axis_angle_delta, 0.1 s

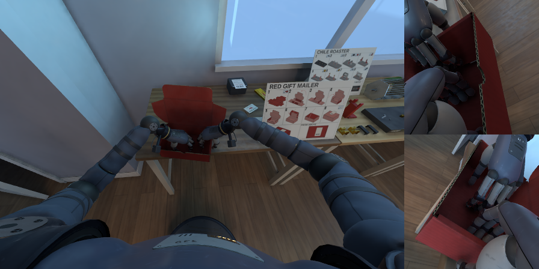R 499 8 830, -1 3 -100, 7 100 3, 38, tips 15 22 124, 21 74 125, 4 76 125, -12 76 122, -27 74 109. L 477 136 817, 1 0 -100, -27 96 0, 50, tips 15 -19 124, 20 -84 125, 3 -83 125, -12 -85 122, -27 -87 109. Base. Head 5 52. Camera 123 5 1405, 62 5 -79, 9 -100 0

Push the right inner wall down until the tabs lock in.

right position: 0.1 -0.1 -0.3; rotation: -1.00 0.06 0.00 1.2; gripper: 3.2; thumb: 0.0 0.3 0.0; index: 0.0 -0.5 0.0; middle: 0.0 -0.3 0.0; ring: 0.0 0.0 0.0; little: 0.0 -0.3 0.0
left position: -0.3 0.4 -1.4; rotation: 0.69 0.70 -0.18 1.4; gripper: 5.7; thumb: 0.0 0.8 0.1; index: 0.1 0.1 0.0; middle: 0.0 0.1 0.0; ring: 0.0 0.0 0.0; little: 0.0 0.0 -0.1
base: 0.0 0.0 0.0
